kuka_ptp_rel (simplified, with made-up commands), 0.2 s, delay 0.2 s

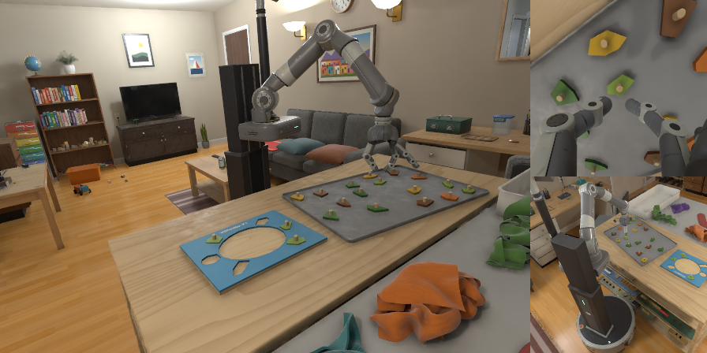R joints -31 45 -36 102 21 53 -67, 612 34 81, 0 -1 -100, 86 50 0, 19, tips 0 -22 176, 30 124 157, 0 20 178, -30 124 157. Torso joints 791. Base. Camera 1022 -1159 476, -62 72 -32, 77 63 -8

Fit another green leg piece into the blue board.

PTP_REL {A1 0.59, A2 1.28, A3 1.23, A4 0.25, A5 1.56, A6 -2.03, A7 0.03}
GRIP(18.4)
